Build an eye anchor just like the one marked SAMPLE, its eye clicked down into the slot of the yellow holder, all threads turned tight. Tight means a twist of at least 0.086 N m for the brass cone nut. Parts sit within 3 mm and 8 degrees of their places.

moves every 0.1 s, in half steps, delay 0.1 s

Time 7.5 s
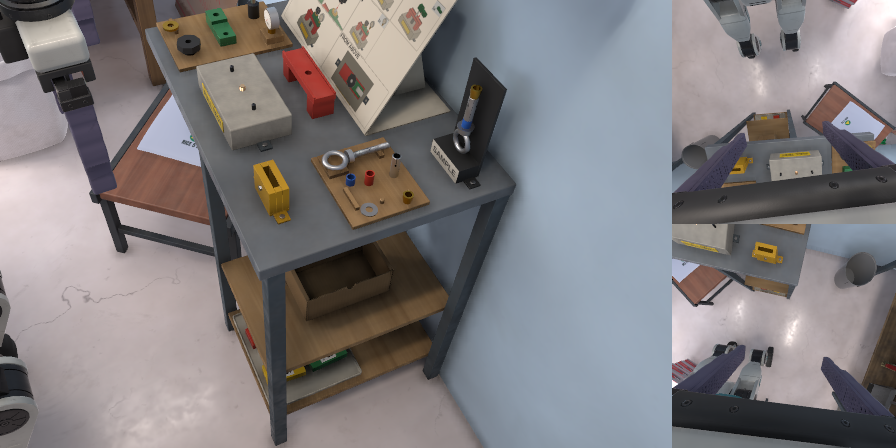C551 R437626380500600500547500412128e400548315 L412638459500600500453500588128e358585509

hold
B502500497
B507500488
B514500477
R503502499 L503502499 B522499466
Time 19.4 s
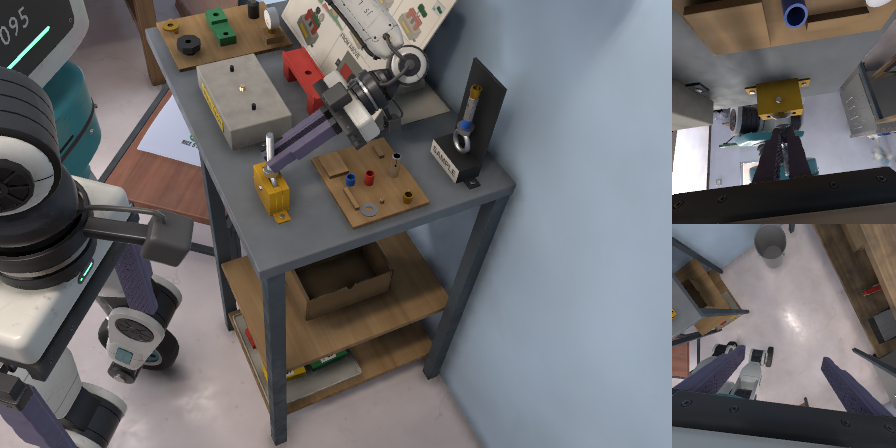C551 R456626312500600500473500404128e385548290 L482686433420547463542500409010e483613492

L500520500
L500526500
L500526500
hold
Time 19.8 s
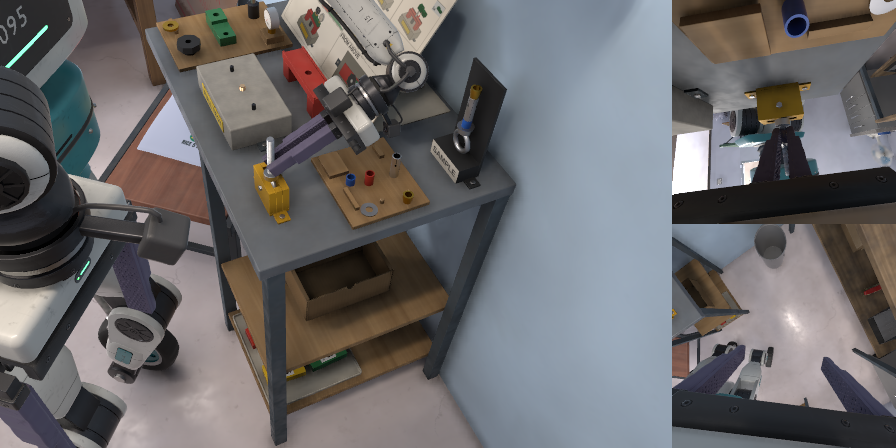C551 R456626312500600500473500404128e385548290 L482687433419546463541500409010e484614491

hold
hold
L500514500
L500506500504498495529
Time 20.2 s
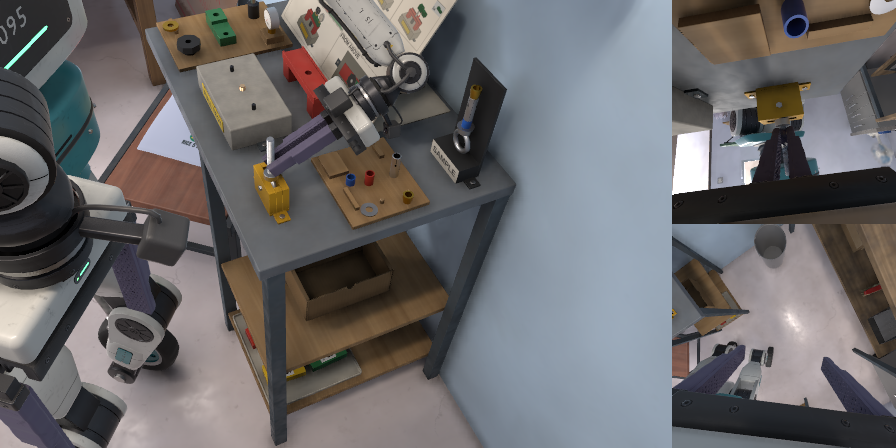C551 R456626312500600500473500404128e385548290 L482687433419545463541500409010e484615491

L500502500
L500502500502500496500
hold
hold
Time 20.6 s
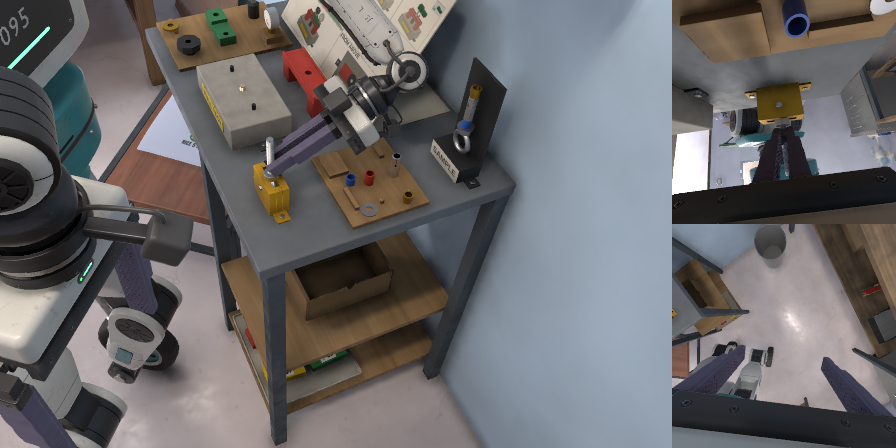C551 R456626312500600500473500404128e385548290 L482687433419546463542500409014e483614492

hold
L504498502
L522488510
L541478517
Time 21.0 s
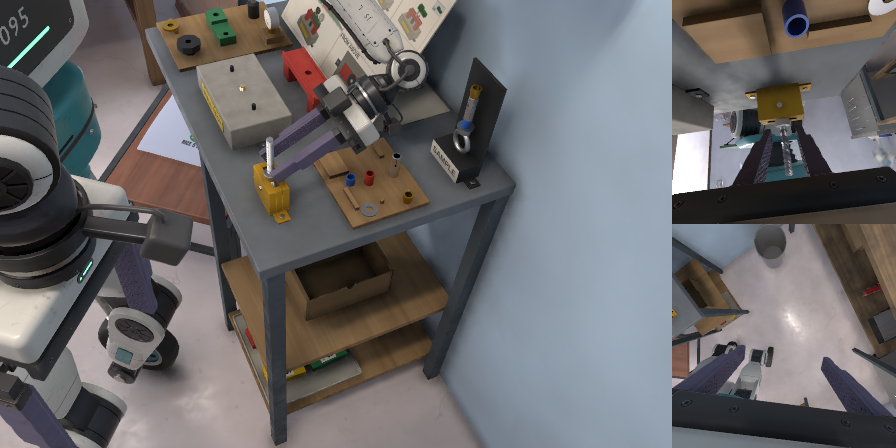C551 R456626312500600500473500404128e385548290 L482687434420547464541500409039e483614492

L550482512503502493500
L550494505506504483500
L545506498510504474500
L538514493513506466500
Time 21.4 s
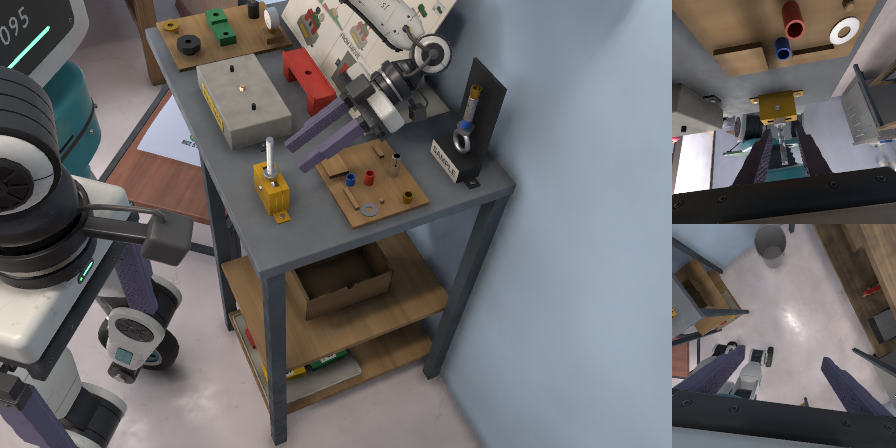C551 R456626312500600500473500404128e385548290 L493684436424555466540499408039e485612488

L535516490512506464500
L538516489512506464500
L540518490512506464500
L541518488511506466500e505466489
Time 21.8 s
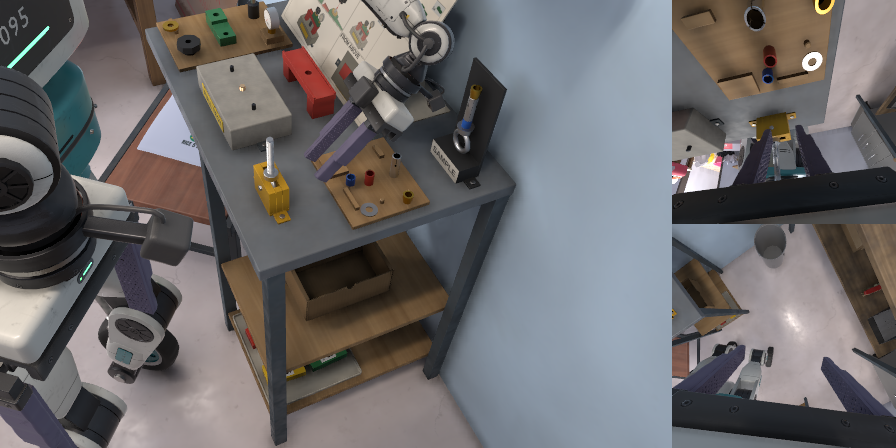C551 R456626312500600500473500404128e385548290 L502687433441577476535497406039e486604488

L543516489513506466500
L543514489514506465500
L540516490512506464500
L543514489512506464500e497486501
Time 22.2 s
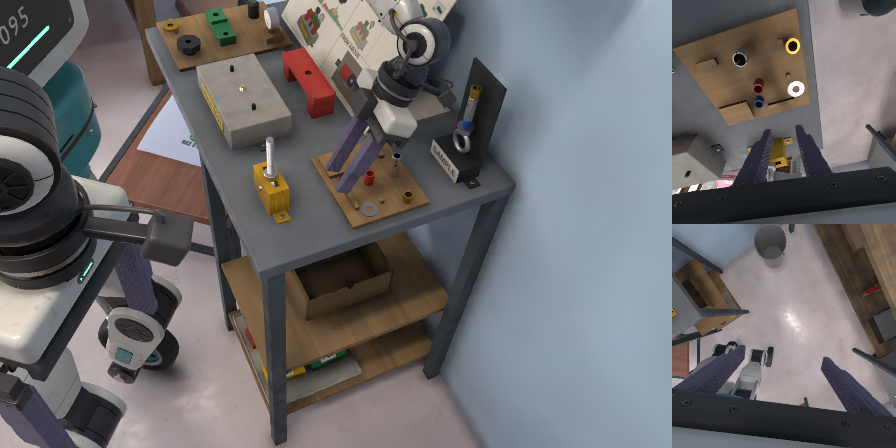C551 R456626312500600500473500404128e385548290 L511691431463592486530498405039e486597486

L543512489512506464500e502494496
L539514492511506466500
L536516492511506466500e503488488
L532520493512506470500e503498488
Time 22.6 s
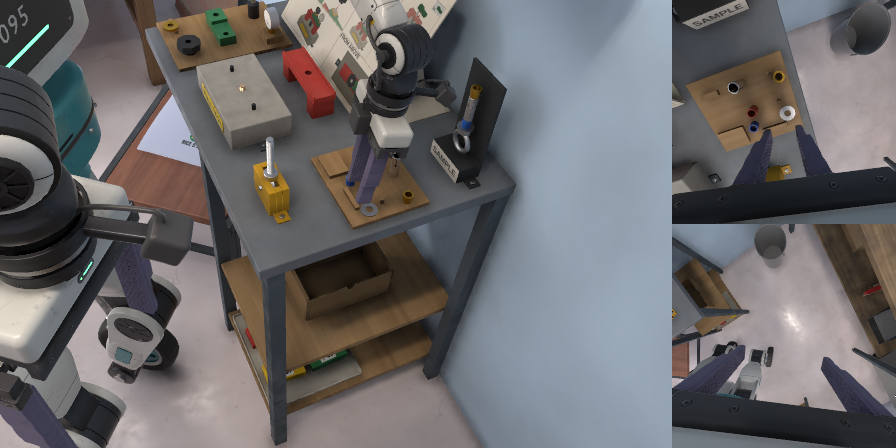C551 R456626312500600500473500404128e385547290 L520694428489599496524499403039e486594485

L524526491507504481500e506514487
L513534495e506520487
L505526498e504514491
L501510498
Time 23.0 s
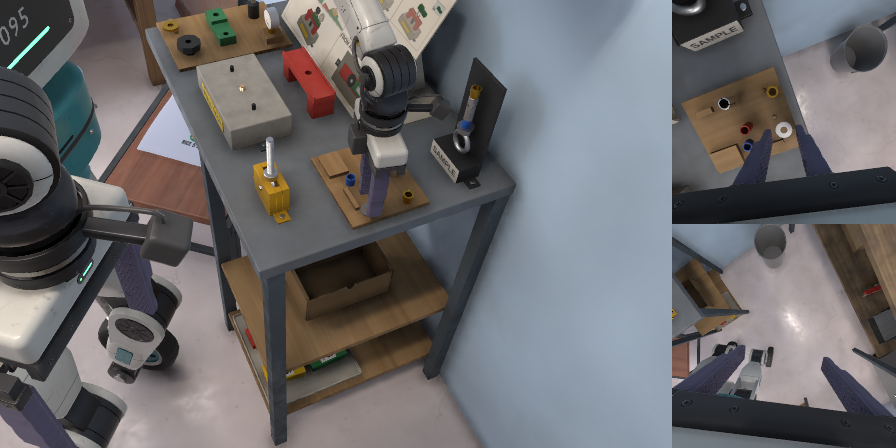C551 R456626312500600500473500404128e385548290 L524701427500600500522500402039e487596482

hold
L500502500
hold
hold
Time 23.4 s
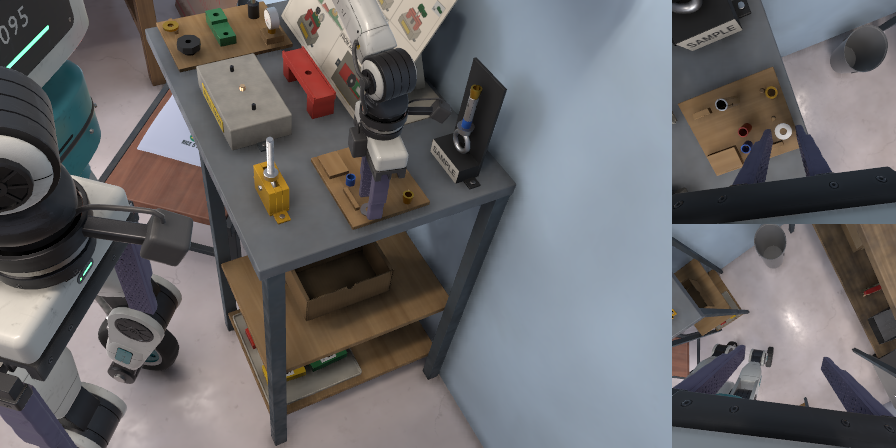C551 R456626312500600500473500404128e385548290 L525701427500600500522500402039e488597481

hold
L497514501
L498524504500500500496
L499518502
hold
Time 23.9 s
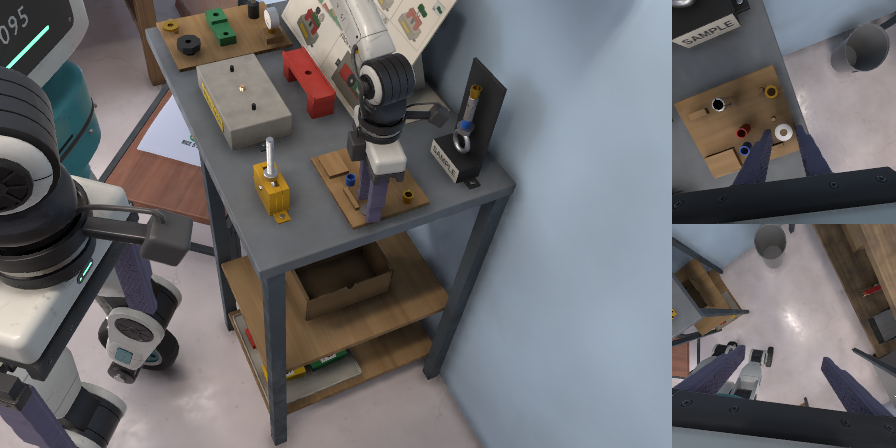C551 R456626312500600500473500404128e385548290 L524704427500600500522500402039e488598481

L500500500
hold
L500500500500500500496
hold
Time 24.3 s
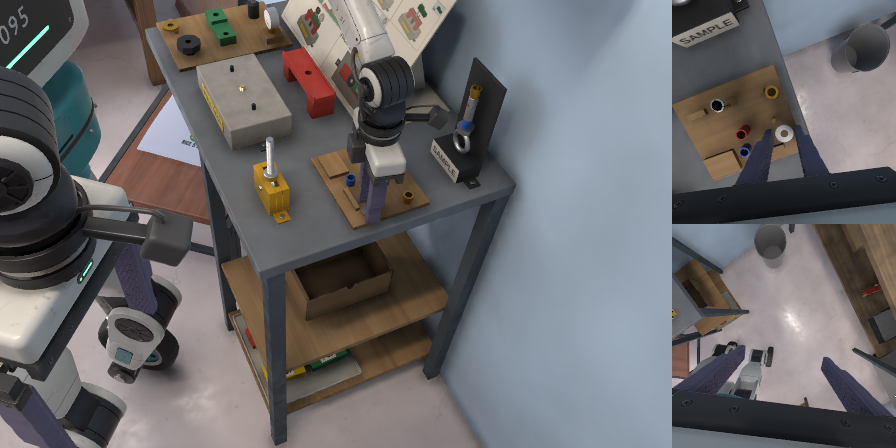C551 R456626312500600500473500404128e385548290 L524704427500600500522500402035e488599481

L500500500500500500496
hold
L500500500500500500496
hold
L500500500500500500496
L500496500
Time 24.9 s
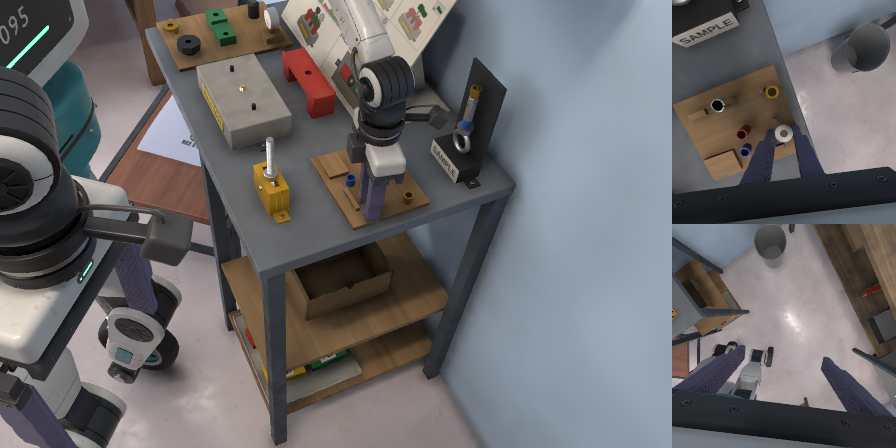C551 R456626312500600500473500404128e385548290 L524704427500600500522500402029e488599481

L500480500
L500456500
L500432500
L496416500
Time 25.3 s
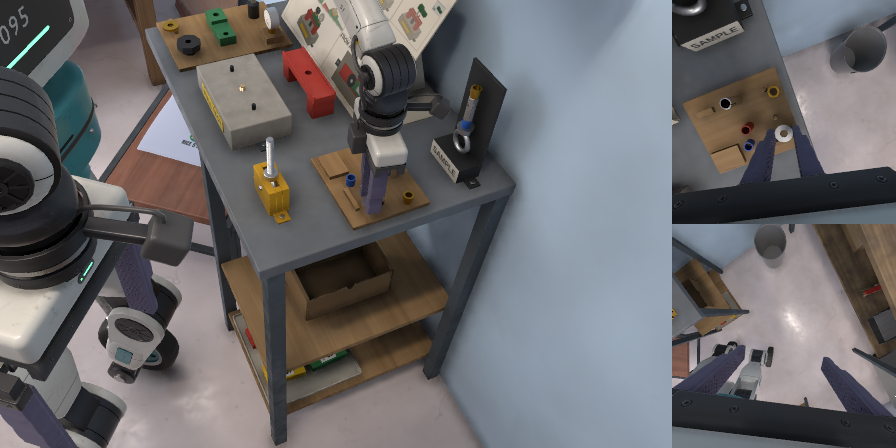C551 R456626312500600500473500404128e385548290 L524698427501600500522500402029e487596482

L476412504
L453420507
R500500500 L429436511
L410452514501498503500e469464543
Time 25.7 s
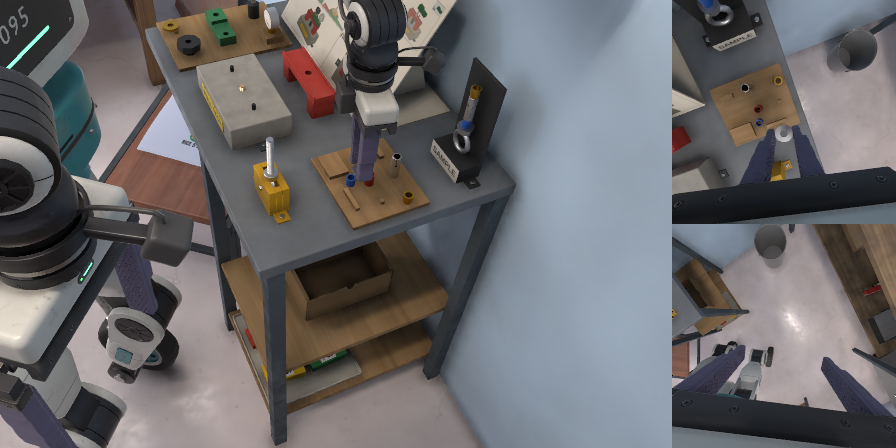C551 R456626312500600500473500404128e385548290 L517679428501600499522499402029e483586489

L403460515501498503505e468468540
L402464512e468476540
L406474512e472482533
L415486514501498503500
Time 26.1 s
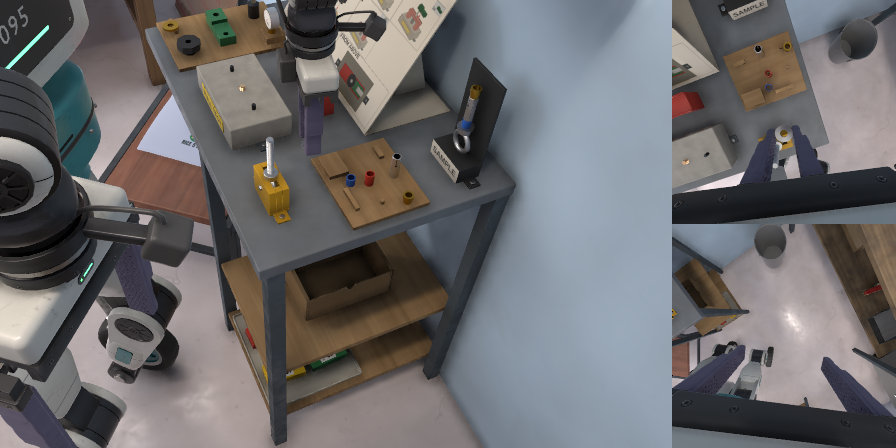C551 R456626312500600500473500404128e385548290 L496670431501600500523499403028e476579499

L433496511
L453502507
L477504503
L494504499
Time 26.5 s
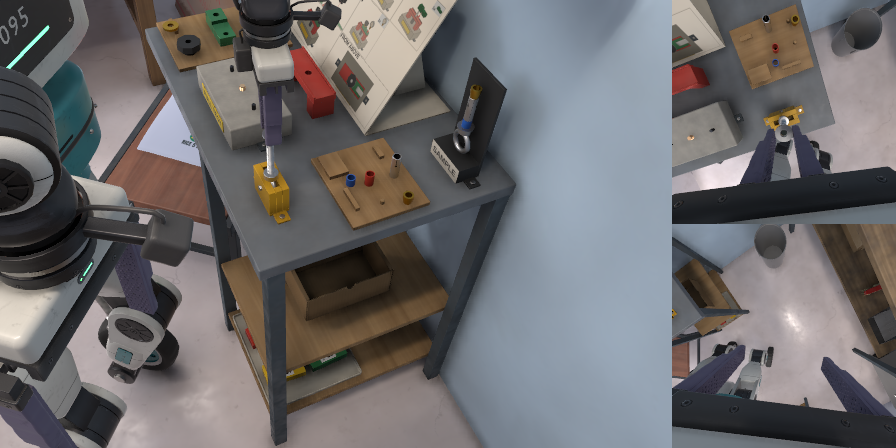C551 R456626312500600500473500404128e385548290 L483669434501600500523500403028e472578504

L498504499
L500502500
hold
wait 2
L500508500
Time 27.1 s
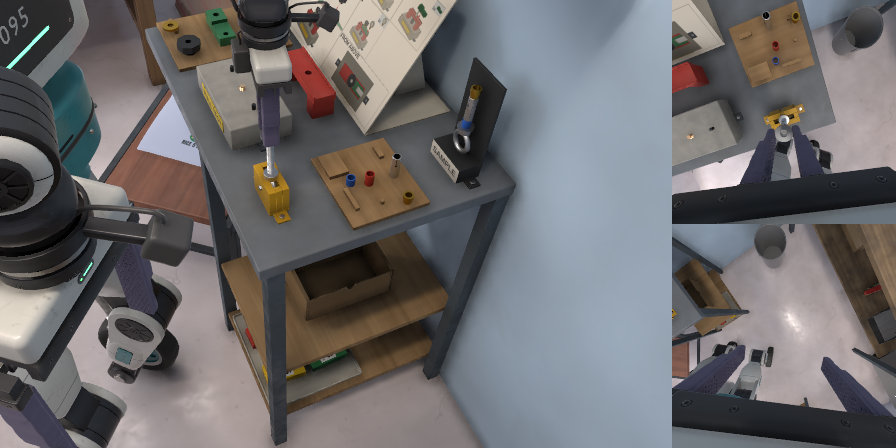C551 R456626312500600500473500404128e385548290 L483670434500600500524500403028e472578504

L500514500
L500514500
L500512500
hold
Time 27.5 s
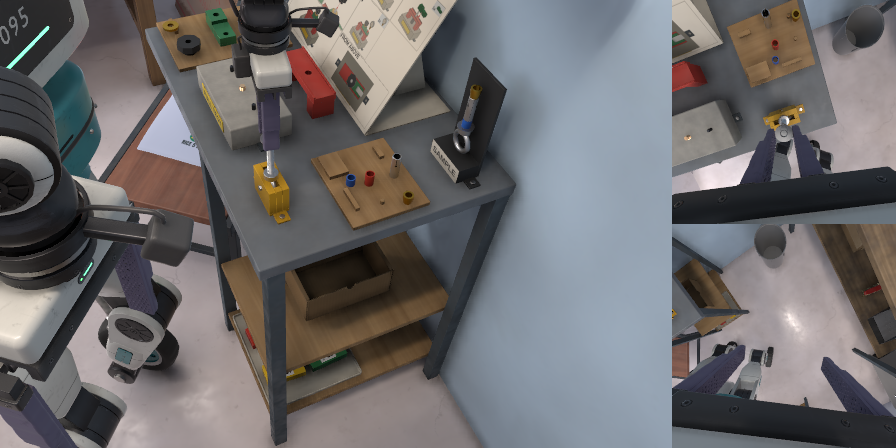C551 R457626312500600500473500404128e385548290 L483672434500600500524500403028e473579504

hold
L500500500
hold
L500504500
L500522500e506518501
